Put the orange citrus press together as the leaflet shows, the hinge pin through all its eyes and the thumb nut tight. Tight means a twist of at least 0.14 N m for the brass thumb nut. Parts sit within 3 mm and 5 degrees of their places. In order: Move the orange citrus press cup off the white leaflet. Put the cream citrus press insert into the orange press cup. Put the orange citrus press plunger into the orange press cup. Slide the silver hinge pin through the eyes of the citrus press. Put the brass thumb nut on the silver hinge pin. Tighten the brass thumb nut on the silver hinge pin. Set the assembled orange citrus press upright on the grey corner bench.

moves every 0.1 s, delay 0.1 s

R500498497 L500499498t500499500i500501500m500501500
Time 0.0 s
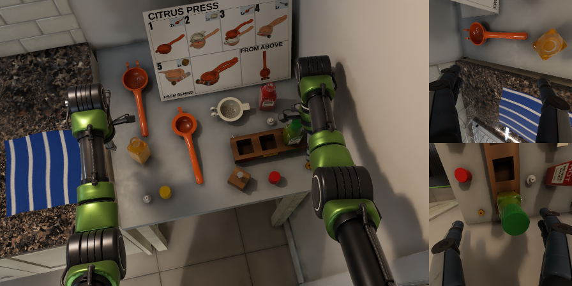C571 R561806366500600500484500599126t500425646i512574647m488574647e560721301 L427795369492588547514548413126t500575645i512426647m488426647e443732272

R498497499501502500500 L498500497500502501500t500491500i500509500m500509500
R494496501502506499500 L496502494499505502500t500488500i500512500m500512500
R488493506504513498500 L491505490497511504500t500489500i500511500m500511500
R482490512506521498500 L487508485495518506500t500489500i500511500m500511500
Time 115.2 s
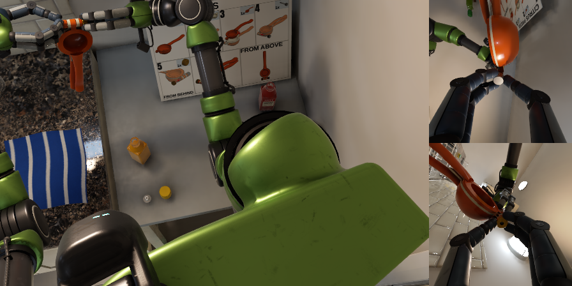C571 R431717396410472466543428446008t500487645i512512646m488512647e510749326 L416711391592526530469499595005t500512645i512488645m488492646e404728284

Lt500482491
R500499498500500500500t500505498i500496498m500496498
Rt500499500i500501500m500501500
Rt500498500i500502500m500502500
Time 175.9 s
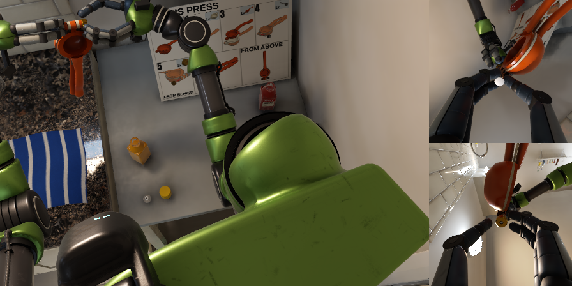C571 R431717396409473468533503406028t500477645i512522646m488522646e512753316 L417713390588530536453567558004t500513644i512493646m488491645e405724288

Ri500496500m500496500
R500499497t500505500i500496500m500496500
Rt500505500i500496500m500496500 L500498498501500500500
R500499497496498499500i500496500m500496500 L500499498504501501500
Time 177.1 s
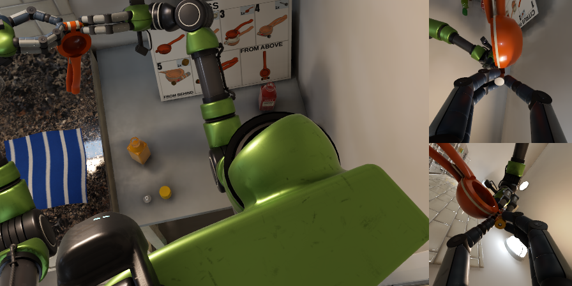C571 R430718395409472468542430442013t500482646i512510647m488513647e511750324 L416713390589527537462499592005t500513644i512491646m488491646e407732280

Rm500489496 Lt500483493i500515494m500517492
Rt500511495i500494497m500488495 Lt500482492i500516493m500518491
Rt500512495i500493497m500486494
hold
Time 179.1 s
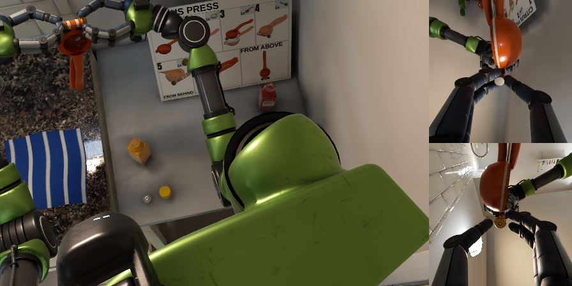C571 R431717396409474468533503406026t500478645i512520646m488521647e512753316 L416713390589526538462497592005t500513645i512492646m488491645e407733280

hold
Rt500505500i500496500m500495500
R500498499
R499498500500499500500t500505500i500496500m500495500
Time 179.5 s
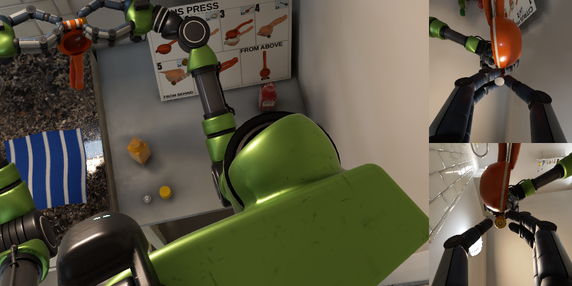C571 R431717396409473468533503406024t500479645i512520646m488520647e512753316 L416713390589526538462497592005t500513645i512492646m488491645e407733280

Rt500505500i500495500m500495500
Rt500505500m500495500
Rt500505500i500495500m500495500
Rt500501500i500499500m500499500
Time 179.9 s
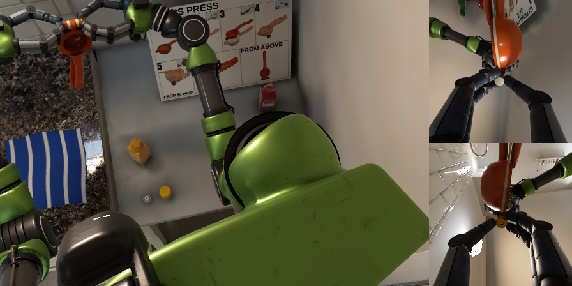C571 R431717396409473467533503406013t500484646i512515647m488515647e512752317 L416713390589526538462497592005t500513645i512492646m488491645e407733280

Rt500508496i500495498m500494497
Rt500516492i500488495m500487494
Rt500523487i500483492m500481491
Rt500521489
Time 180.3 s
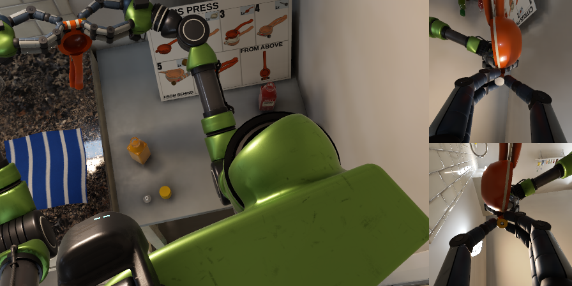C571 R430717396410473467534503406009t500487645i512513646m488513646e512752317 L416713390589526538462497592005t500513645i512492646m488491645e407733280

Ri500484493
R500499498499500500500t500519491
R500499498493498498500
R499500497483495494500
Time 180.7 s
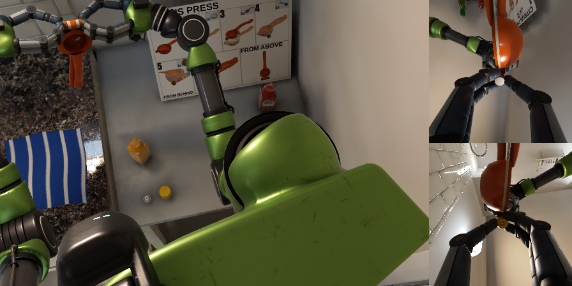C571 R430717396410473467534503406008t500488644i512513646m488513646e512752317 L416713390589526538462497592005t500513645i512492646m488491645e407733280

R499499497473492490500
R499500498467491488500
R500499498465490487500
R500500498466490487500
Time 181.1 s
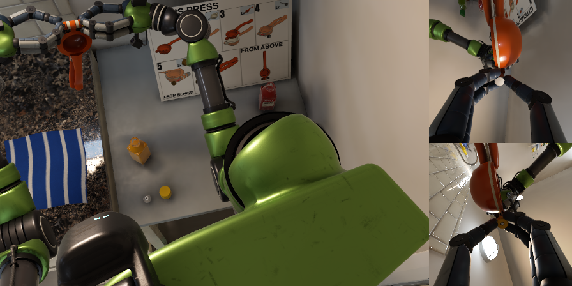C571 R430717396410472467541469414008t500488644i512512646m488513646e512752319 L416713390589526538462497592005t500513645i512492646m488491645e407733280

R500499498470491488500
R500500498475493490500
R500499498482495493500
R500499498490497496500
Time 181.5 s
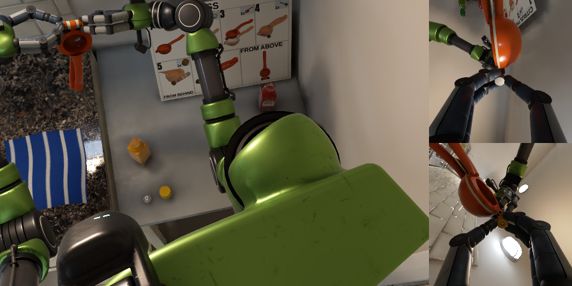C571 R430718396409473467542436436008t500488644i512512646m488513646e511750323 L416713390589526538462497592005t500513645i512492646m488491645e407733280

hold
Li500516492m500516492
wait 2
R500499498500500500500t500511496i500491497m500489496
Rt500501500i500499500m500499500
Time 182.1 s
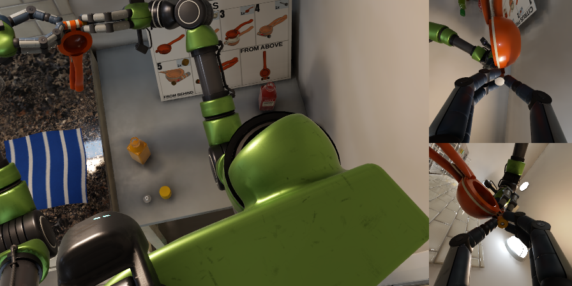C571 R430718396409473467542432440008t500488644i512512646m488513646e511750325 L416713390589526538462497592005t500513645i512492646m488491645e407733280

Rt500499500i500501500m500501500
R500499498504501502500t500498500i500503500m500503500 L500499497496499499500
R500498498521506508500t500497499i500504499m500503499 L501499497479494493500
R501498498540512514500t500495500i500506500m500506500 L501498497461489486500
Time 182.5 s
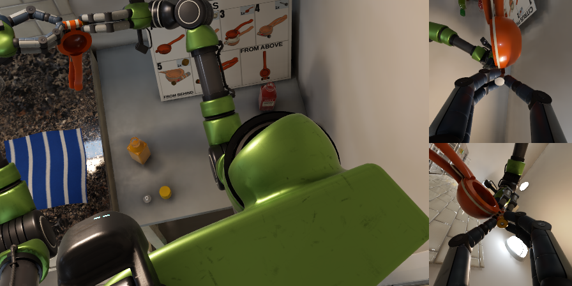C571 R430718396410473467542432440012t500485645i512514646m488515647e511750325 L416713390589526538461498592004t500513645i512492646m488491645e407733280

R501498498551516518500t500494500i500507500 L501498498450485482500
R502498499553516519500t500495501i500505501 L500497498449484482500
R501499500541513515500i500502501 L500498498460487486500
L499498498476493492500
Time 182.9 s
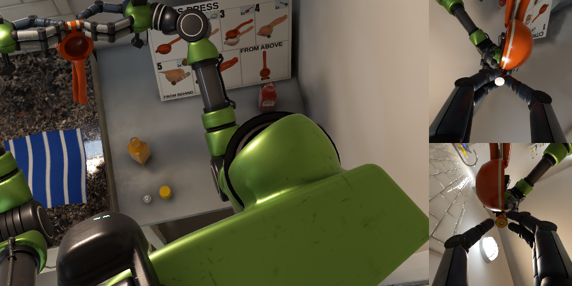C571 R430717396410473466539482410024t500480645i512520646m488520647e512752319 L417713390588528537453550573004t500513645i512492646m488491645e406728285

R500500499508504503500
hold
hold
hold
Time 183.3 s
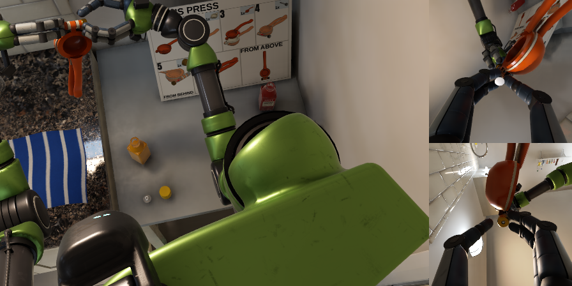C571 R431717396409473467533503406025t500479645i512521647m488521647e512753317 L416713390588530536453567558004t500513645i512492646m488491645e405724288

hold
hold
hold
hold
hold
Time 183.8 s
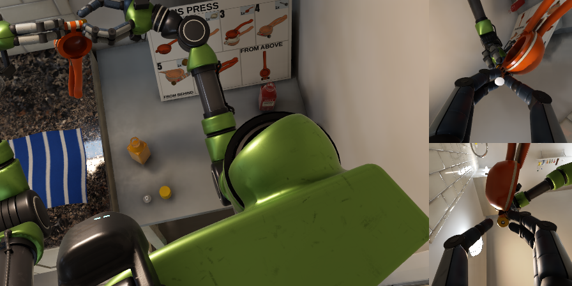C571 R431717396409473468533502406025t500479645i512521647m488521647e512753317 L417713390588530536453567558004t500513645i512492646m488491645e405724288

L500498498
Rt500504500i500495500m500495500
R501500496
Rt500504500i500495500m500495500
R501500496t500504500i500495500m500495500
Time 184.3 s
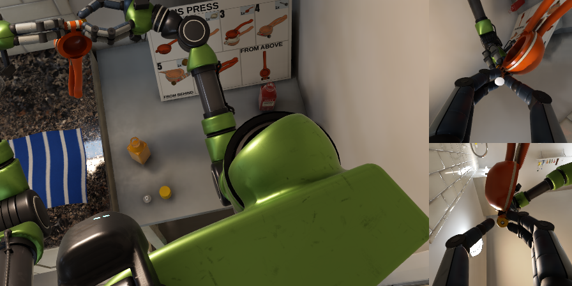C571 R431717396409473467533502406018t500482645i512517647m488517647e512753317 L417713390588530536453567558004t500513645i512492646m488491645e405724288

Rt500504500i500495500m500495500
Rt500504500i500495500m500495500
Rt500499500i500494500m500495500
Rt500504499i500497499m500497499
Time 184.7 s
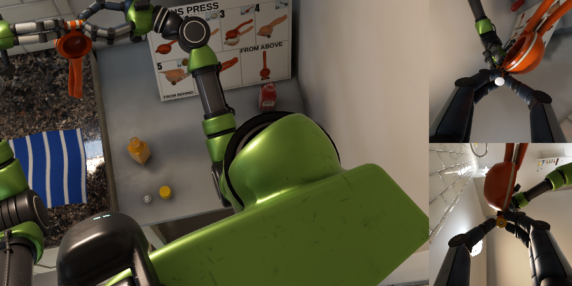C571 R431718396409473468533502406012t500484645i512513647m488513647e512753316 L416713390588530536453567558004t500513645i512492646m488491645e405724288

Rt500513495i500491496m500491496
Rt500522490i500486493m500486493
Rt500523488i500483492m500483492
Ri500481491m500482492 L500499498509502503500
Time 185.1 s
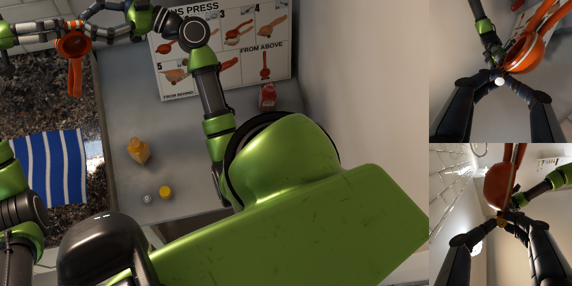C571 R431718396409473467533502406009t500486645i512512647m488512647e512753316 L417713390588530536453567558004t500513645i512492646m488491645e405724288

R499499498 L500499498526508509500
Rt500520490 L500499498542512515500
R498499497499500500500 L500498498552515518500
R498499497493498498500 L499498498546513516500
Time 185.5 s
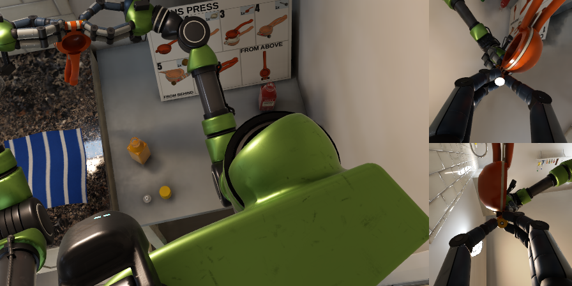C571 R431718396409473467533503406007t500487644i512511646m488512646e512753316 L417713390589529536454539580004t500514645i512492646m488491645e406728285

R499499497483495494500 L499498498530507509500
R499499498473492490500
R500499499467490488500
R500499499465490487500 L501499499501500500500
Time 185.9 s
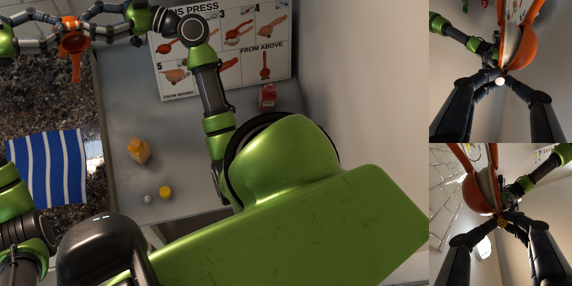C571 R430718395410473467539480410007t500487644i512511646m488512647e512752317 L416713390589526538460505591005t500514645i512491646m488492645e407732280

R500499499466490488500 Lt500481491i500518491m500514493
R500499498469491489500
R499499498474493491500 Li500518492m500511495
R499499497482495493500i500483492m500481491 Li500521490m500509496
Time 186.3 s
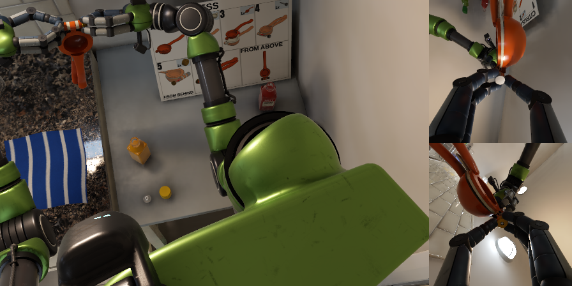C571 R431718395410472467543442431007t500487644i512511646m488512647e511751322 L416713390589526538460505592004t500513645i512489647m488495644e407732280

R499499498490497496500
hold
R500499498 Li500523489m500507496
hold
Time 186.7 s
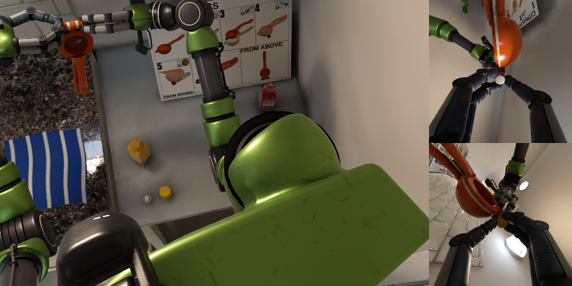C571 R430718396409472468542432440007t500487644i512511646m488512647e511750324 L416713390589526538460505591004t500513645i512489647m488496644e407732280

hold
hold
Rt500523488i500480491m500477489 Lt500477488i500525487m500509495
R499499497499500499500t500526486i500478489m500475487 Lt500474485i500528485m500512493
Rt500527485 L500498498502500500500t500473485i500529484
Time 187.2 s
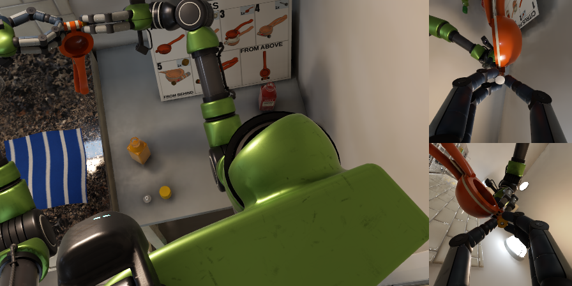C571 R430718396409472468542432440007t500487644i512511646m488512647e511750324 L416713390589526538460505591004t500513645i512489647m488496644e407732280

R499499497498499499500i500477489 Li500530484m500513493
R499499497496498499500 L500498498505501501500
R499499498493498498500 L501498498507502502500
R499499498491498497500 L501498498510502503500m500511494
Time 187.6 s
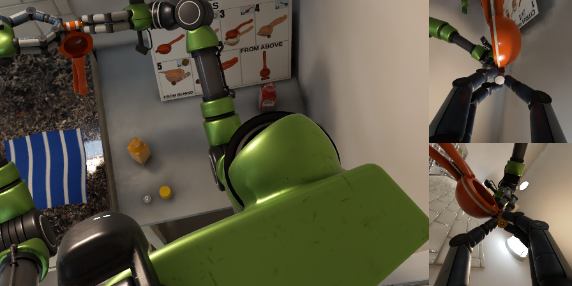C571 R430718395410473467542431441007t500488644i512511646m488512647e511750324 L416713390589526538460503592003t500513644i512489647m488497644e407732280

R500499498490498496500 L501498498510502504500
R500499497493498497500 L500498498508502503500
Rm500474486 Lt500474485i500532482m500505497
hold
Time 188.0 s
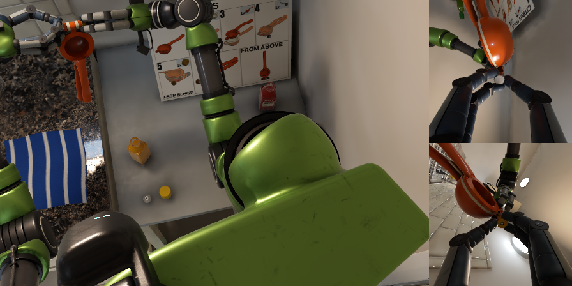C571 R430718395409472468541424450007t500488644i512511646m488512647e510749326 L416713390589526538463491593001t500512644i512488647m488501642e407733279

R499499498 Li500533481m500503498
hold
hold
L500499498500500500500
Lm500503499
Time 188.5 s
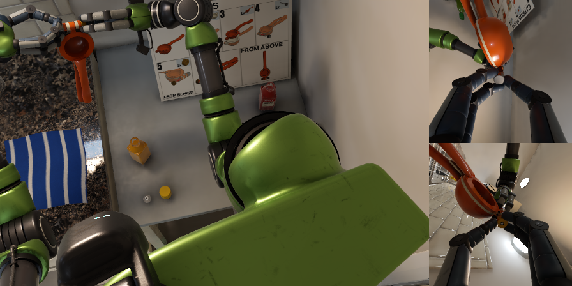C571 R430718395409473468541423451007t500488644i512511646m488512647e510749326 L416713390589526537464491593001t500512644i512488647m488501642e407733280

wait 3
L501498498t500485493i500520491m500501500
L501498498501499499500t500499500i500502500m500501500
L501498498500499499500t500501500i500499500m500499500
L501498498498499498500t500501500m500498500
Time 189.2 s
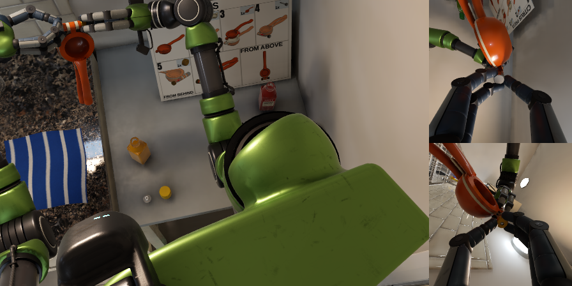C571 R430718395409473468541423451006t500488644i512511646m488512646e510749326 L416713390589526538463491593002t500513644i512486648m488501642e407733280

L501499498491497496500m500498500
R500498498 L501499498481494492500
L501500497466490487500
L500500497453486483500t500499499
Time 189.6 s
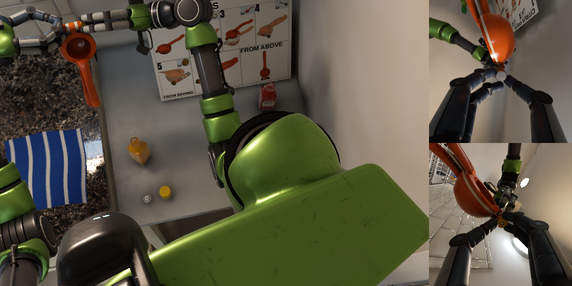C571 R430718395409473468541423451006t500488644i512511646m488512646e510749326 L416713390589525538460502592005t500514644i512484648m488499642e407733280

L500500498445483480500i500503499
Rt500525486 L500499498446483481500
L500499498461488486500i500501500
hold
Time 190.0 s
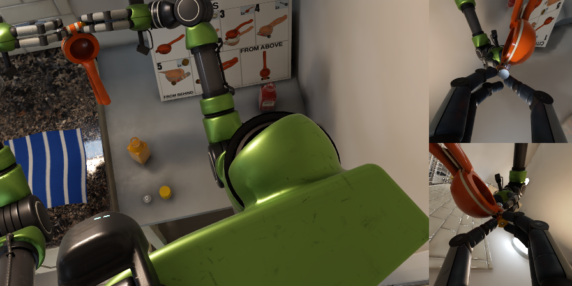C571 R430718395409473467541423451006t500488644i512511646m488512647e510749326 L417713390588528538454566559004t500514644i512487647m488499642e406727286

hold
L500499497499500500500t500498500
hold
hold
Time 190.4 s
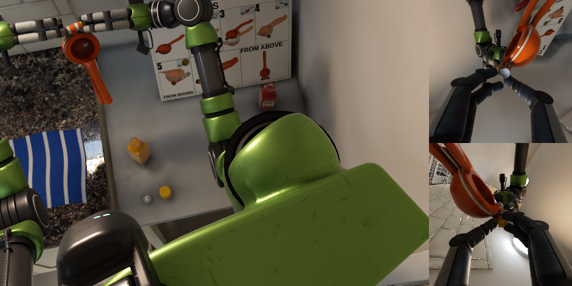C571 R430718395409473467541423451006t500488644i512511646m488512647e510749326 L416713390588529538454574550004t500514644i512487647m488499642e405724289

hold
Rt500525487m500473485 Lt500504500i500494500m500494501
L500500498500500498500t500513500i500489499m500482502
L499503496501499493500t500516500m500480503
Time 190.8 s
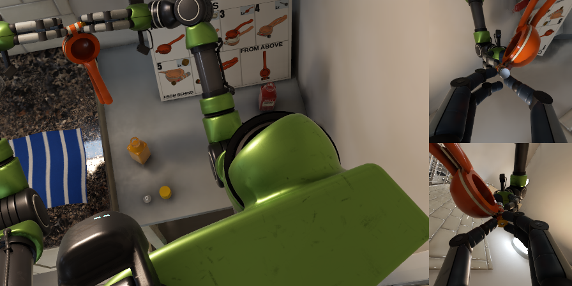C571 R430718395409473467541423451006t500488644i512511646m488512647e510749326 L416713390588529538454574550005t500514644i512486647m488498643e405724289

L498507495501498487500t500515501m500484503
L498510494502497483500t500507501i500497500m500491502
L498510495502496481500t500498501m500495501
L499509495502497483500t500495500
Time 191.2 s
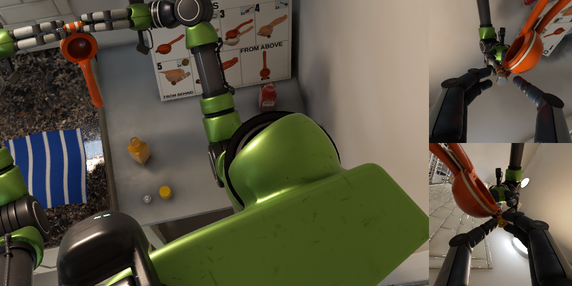C571 R430718395409473468541423451006t500488644i512511646m488511647e510749326 L416715389590518539463578550036t500530645i512476646m488479646e405726286

L499506496501498487500t500495500
L499504497501499492500t500497500
Lt500498500
Lt500498500
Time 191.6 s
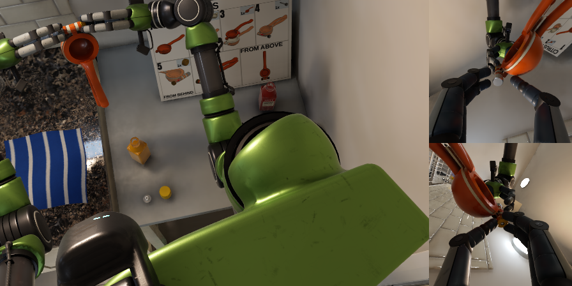C571 R430718395409473467541423451006t500488644i512511646m488511647e510749326 L416717388591501542476583550032t500525645i512476646m488476646e405730282

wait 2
L501499498502500501500t500495500i500505500m500507500
L502499498505500502500m500509500
Lm500504500
Lt500495500i500505500m500504500
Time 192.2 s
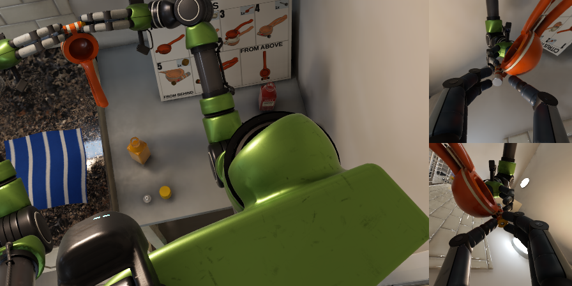C571 R430718395409473467541423451006t500488644i512511646m488511647e510749326 L416718389590500543475582552025t500521645i512479646m488481646e405731281

Li500505500m500499500
Rm500473483 Lt500496500
Lt500495498i500504499m500505499
Lt500486494i500510496m500514496
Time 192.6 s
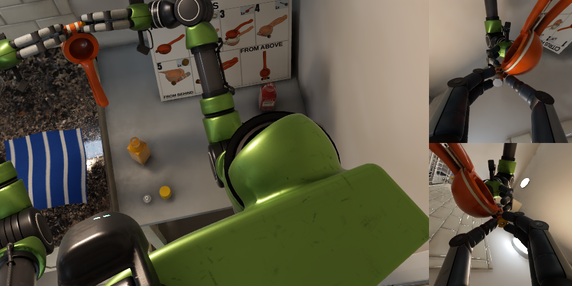C571 R430718395409473468541423451006t500488644i512511646m488511647e510749326 L416718389590500543474580554018t500518645i512483646m488482647e405731281

Lt500480490i500515493m500519493
Lt500485493i500512495m500516494
Lt500491496i500503499m500514495
Lt500494498i500494503m500511496
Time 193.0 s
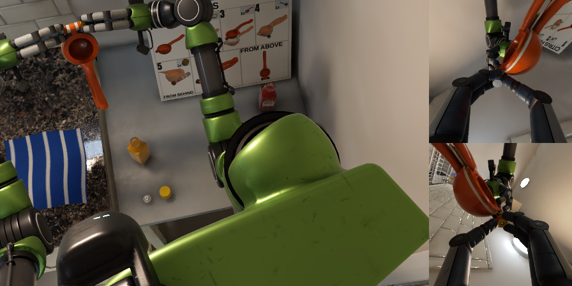C571 R430718395409473467541423451006t500488644i512511646m488511646e510749326 L416718389590500543474580554004t500511643i512496641m488484646e405731281

Lt500500503i500494504m500505500
Lt500484496i500492505m500510501
Li500493505
Li500494504m500512499
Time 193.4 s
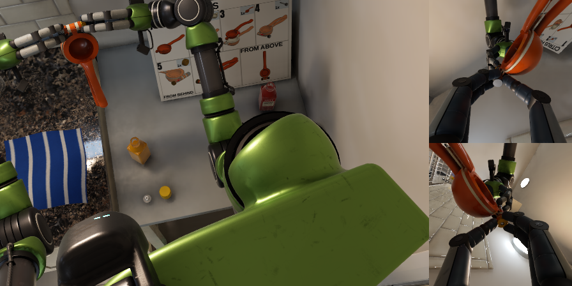C571 R430718395409473468540423451006t500488644i512511646m488511646e510749326 L416718389590500543474580554007t500512644i512492644m488483647e405731281

Lt500488495i500498502m500516497
Li500503499m500517496
Lt500490496i500509495
Li500508495
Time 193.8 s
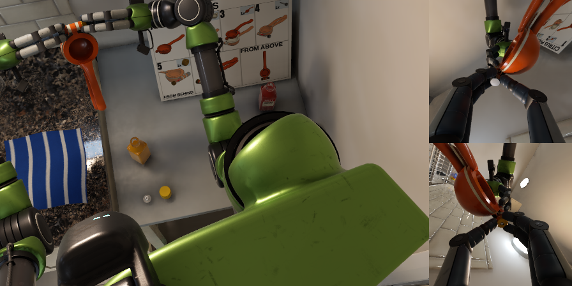C571 R430718395409473467541423451006t500488644i512511646m488511646e510749326 L416718389590500543474580554007t500507645i512486648m488480651e405731281

Li500508495
Li500507494
Li500504496
Li500500499
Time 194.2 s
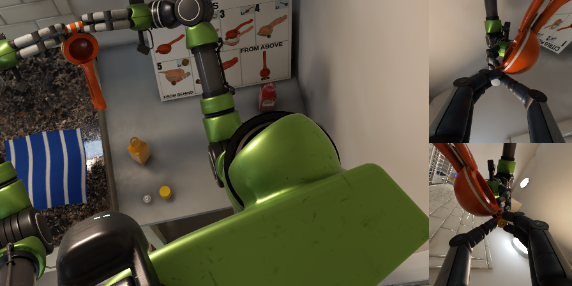C571 R430718395409473467541423451006t500488644i512511646m488511646e510749326 L416718389590500543474580554003t500508645i512494643m488481651e405731281

Li500494504m500516495
Rt500524488i500477488
Lt500491496i500496503m500514496
L501498498501500501500t500496499i500501500m500506499
Lt500501500i500503497m500499500
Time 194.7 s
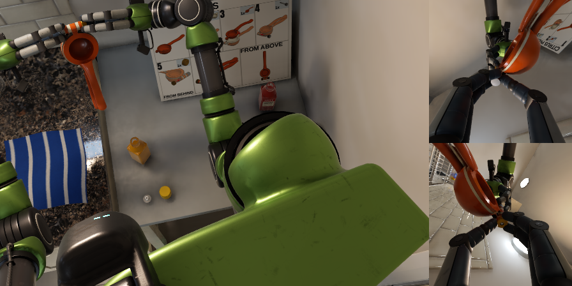C571 R430718395409473467541423451006t500487644i512511646m488511646e510749326 L416718389590500543474580554004t500508645i512493644m488481651e405731281

L501498498505501504500t500502500i500501498m500498500
L502498498509502507500t500503499i500498498m500497499
L502498499511502508500t500504500i500496500m500496499
L502498499511502508500t500513500i500486503m500492497
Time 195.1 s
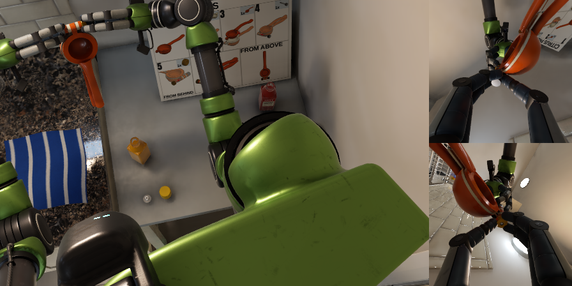C571 R430718395409473468541423451006t500487644i512510646m488511646e510749326 L416717388591502542471576558006t500510645i512494642m488479651e405731281

L501498499508501506500t500514500i500486504m500496497
Lt500514500i500489504m500500497
Lt500504500m500503498
Lt500499501m500504499
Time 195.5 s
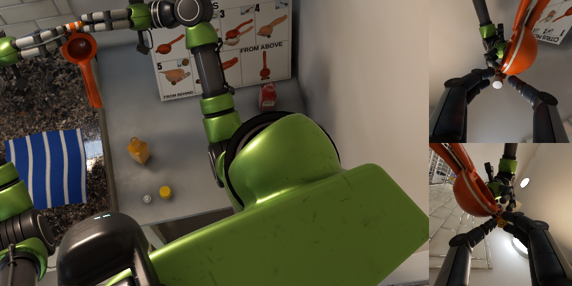C571 R430718395409473468541423451006t500487644i512510646m488511646e510749326 L416717389591505541467568566026t500522645i512483644m488474648e406732280

Li500499501m500503499
Lt500498500
L499496498495500502500
L499493498490501504500
